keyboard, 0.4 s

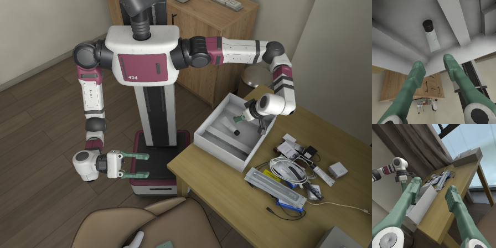R -141 779 430, 99 -5 -10, -2 74 -67, 46. L 233 850 701, -29 86 42, -83 0 -56, 35. Camera 983, 0 79 62, 100 0 0

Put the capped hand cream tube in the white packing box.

esc
